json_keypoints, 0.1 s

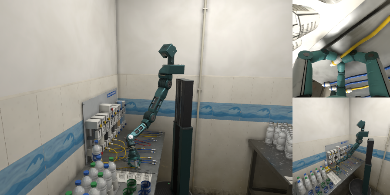R 405 293 -1, -17 2 -99, -2 -100 -2, 10, tips 0 -19 137, 9 5 134, -9 5 136. Base. Camera 641 1611 849, -23 -95 -20, -97 23 1
{"arm": {"points": [425.6, 290.6, 116.9, 405.6, 308.6, -1.0, 404.9, 278.3, -1.6], "thumb": [0.0, -19.1, 136.6], "index": [9.0, 5.2, 133.9], "middle": [-9.4, 5.5, 135.5]}, "base": [0.0, 0.0, 0.000]}

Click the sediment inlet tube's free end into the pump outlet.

{"arm": {"points": [425.6, 290.6, 115.9, 404.9, 303.6, -2.0, 404.5, 283.6, -2.5], "thumb": [0.0, 2.0, 122.6], "index": [-8.4, -4.5, 117.2], "middle": [9.7, -5.1, 115.9]}, "base": [-0.1, 0.0, 0.000]}
